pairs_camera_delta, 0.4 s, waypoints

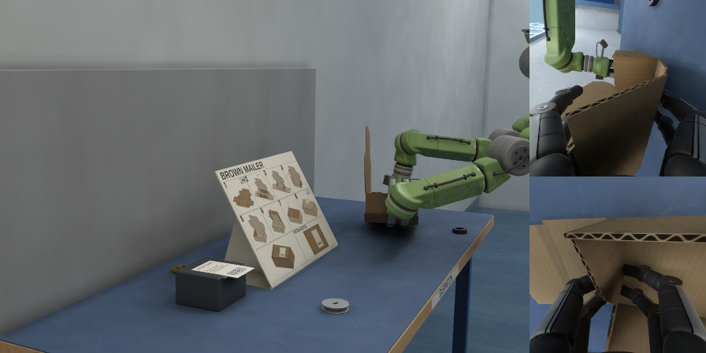R 416 135 2148, -19 96 20, -23 16 -96, 0, tips 18 0 142, 18 13 140, -18 9 145, -18 -5 143. L 382 72 1891, 13 5 99, -4 100 -4, 101, tips 18 59 146, 18 -58 147, -18 -58 147, -18 59 147. Base. Camera 1350, 0 -99 -17

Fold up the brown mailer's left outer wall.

R: position x=+2 y=+14 z=+1 rotation rx=+0.4 ry=+0.2 rz=+0.0 thumb thumb_x=+0 thumb_y=+10 thumb_z=-5 index index_x=+0 index_y=-10 index_z=-1 middle middle_x=+0 middle_y=-11 middle_z=-4 ring ring_x=+0 ring_y=+13 ring_z=-7 | L: position x=+3 y=-6 z=+14 rotation rx=+2.0 ry=+3.5 rz=+0.1 grip=-13 thumb thumb_x=+0 thumb_y=-5 thumb_z=+1 index index_x=+0 index_y=+0 index_z=+0 middle middle_x=+0 middle_y=+0 middle_z=+0 ring ring_x=+0 ring_y=-1 ring_z=+0 | base forward=+0 left=+0 turn_left=+0.0
